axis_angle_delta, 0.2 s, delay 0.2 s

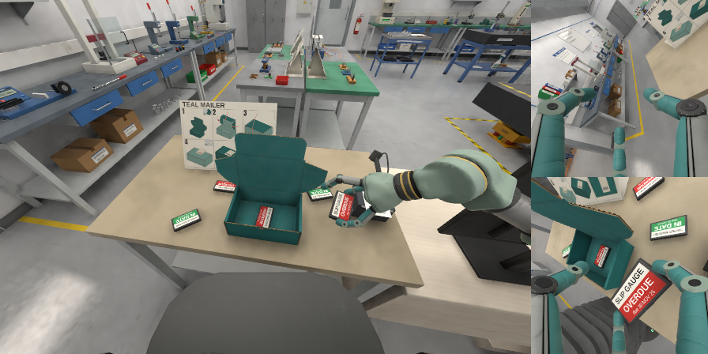R 412 -204 181, 36 55 -75, -28 -70 -65, 102, tips 0 -57 147, 52 29 146, -52 29 146. L 215 597 340, 97 15 -18, 7 -92 -39, 77, tips 0 47 147, 40 -23 147, -40 -23 147. Base. Head 0 45. Camera 104 0 579, 71 0 -71, 0 -100 0

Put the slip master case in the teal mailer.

right position: 0.3 11.7 0.0; rotation: -0.09 -0.10 0.99 16.4; gripper: 8.7; thumb: 0.0 0.0 0.0; index: -3.3 -0.6 -0.4; middle: 3.5 -0.5 -0.4
left position: 0.1 0.1 0.0; rotation: -0.69 0.70 -0.19 0.1; gripper: 7.8; thumb: 0.0 0.0 0.0; index: 0.0 0.0 0.0; middle: 0.0 0.0 0.0
base: 0.0 0.0 0.0
head: 0.1 0.0
